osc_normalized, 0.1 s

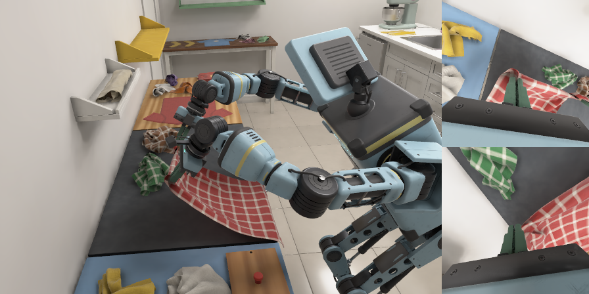R 747 -127 1011, 52 25 -82, -85 25 -46, 2. L 747 143 1029, 57 -20 -80, 1 -97 25, 2. Base. Camera 646 1059 1600, -4 -88 -46, -100 7 -4

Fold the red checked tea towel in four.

[0.054, 0.003, -0.004, -0.021, -0.040, -0.009, 1.00, 0.058, 0.004, -0.003, 0.012, -0.035, 0.007, 1.00, 0.000, 0.000, 0.000]
